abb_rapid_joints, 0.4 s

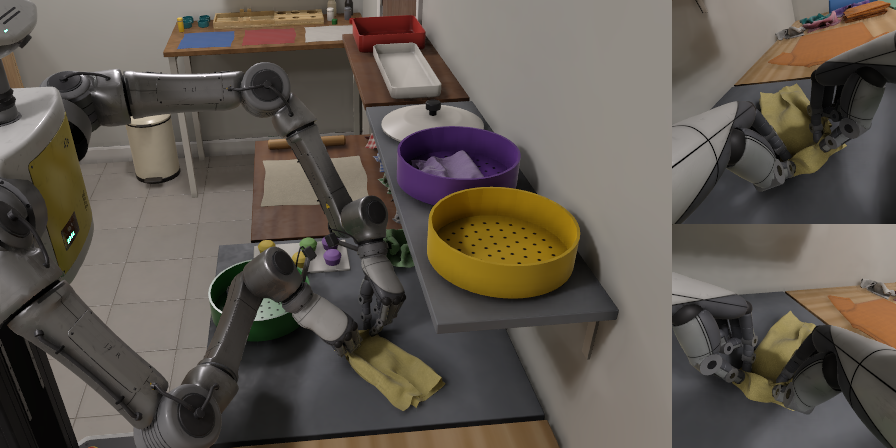R joints 36 23 -64 105 -1 -99 127, 613 -55 15, 30 27 -91, 66 -75 0, 0, tips 17 43 133, 18 58 134, 7 48 68, -11 47 60. L joints 88 29 -130 74 26 19 93, 661 -13 15, -26 -17 -95, -54 84 0, 0, tips 17 -42 133, 18 -59 134, 7 -48 68, -11 -46 61. Torso joints 735. Base. Camera 524 -1027 919, 6 84 -54, 100 -9 -3
T_ROB_R: MoveAbsJ [36.1,23.1,-64.3,105.0,-1.1,-98.7,127.5], vmax, fine, tool0;
T_ROB_R: g_MoveTo 0.0;
T_ROB_R: Set_thumb [17.3,42.5,133.0];
T_ROB_R: Set_index [18.0,58.4,134.3];
T_ROB_R: Set_middle [7.3,48.2,67.7];
T_ROB_R: Set_ring [-10.6,46.5,60.5];
T_ROB_L: MoveAbsJ [87.8,28.9,-130.3,74.2,26.0,19.2,93.2], vmax, fine, tool0;
T_ROB_L: g_MoveTo 0.0;
T_ROB_L: Set_thumb [17.3,-42.4,132.6];
T_ROB_L: Set_index [17.7,-59.0,134.2];
T_ROB_L: Set_middle [7.0,-48.1,67.9];
T_ROB_L: Set_ring [-10.7,-46.2,60.7];
Set_torso [734.9];
Set_base [0.0,0.0,0.0];

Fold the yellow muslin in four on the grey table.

T_ROB_R: MoveAbsJ [36.2,23.1,-64.1,105.4,-1.0,-99.2,127.3], vmax, fine, tool0;
T_ROB_R: Set_thumb [17.3,52.5,129.9];
T_ROB_R: Set_index [19.1,48.3,130.3];
T_ROB_R: Set_middle [7.2,47.6,68.1];
T_ROB_R: Set_ring [-10.6,46.6,60.5];
T_ROB_L: MoveAbsJ [88.1,29.0,-130.4,74.5,25.9,19.1,93.3], vmax, fine, tool0;
T_ROB_L: Set_thumb [18.3,-52.3,130.0];
T_ROB_L: Set_index [19.7,-47.8,130.4];
T_ROB_L: Set_middle [7.0,-48.3,68.0];
T_ROB_L: Set_ring [-10.7,-45.5,60.8];
Set_base [-0.2,0.0,0.0];
